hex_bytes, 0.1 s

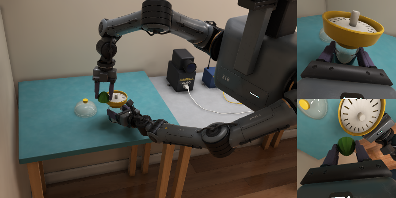R -126 744 1116, -2 98 -21, 100 1 -5, 49. L -77 855 1173, -66 19 73, 74 0 67, 64. Base. Camera 911, 5 55 83, 100 -9 0

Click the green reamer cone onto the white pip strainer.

8A088B7AF7F780B7CE9498008008008008008006A6800800800
